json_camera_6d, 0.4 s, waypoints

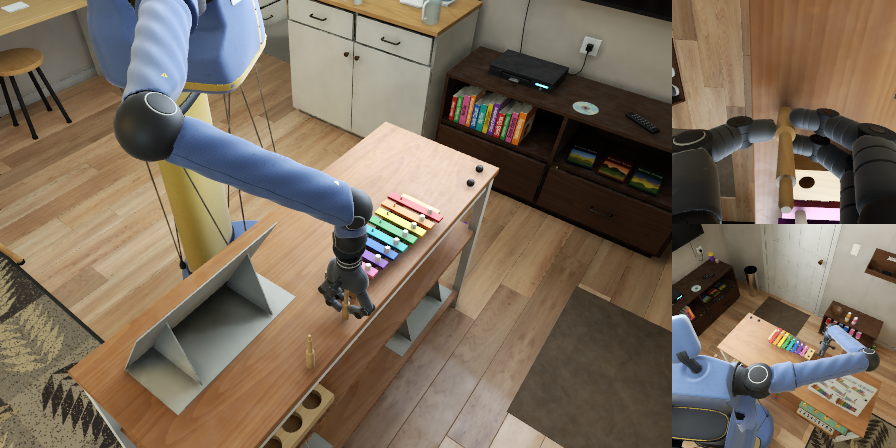R 27 219 1336, -1 72 69, -79 -43 43, 10, tips 0 -19 159, 15 15 160, -15 12 160. Base. Camera 1131, 1 -72 -70
{"arm": {"position": [0.027, 0.219, 1.336], "rotation": [-0.610, 0.542, -0.578, -0.792, -0.430, 0.433], "gripper": 0.010, "thumb": [0.000, -0.019, 0.159], "index": [0.015, 0.015, 0.160], "middle": [-0.015, 0.012, 0.160]}, "base": [0.000, 0.000, 0.000]}

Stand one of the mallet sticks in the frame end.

{"arm": {"position": [0.027, 0.215, 1.333], "rotation": [-0.610, 0.542, -0.578, -0.792, -0.430, 0.432], "gripper": 0.000, "thumb": [0.000, -0.015, 0.157], "index": [0.015, 0.011, 0.159], "middle": [-0.015, 0.012, 0.159]}, "base": [0.000, 0.000, 0.000]}
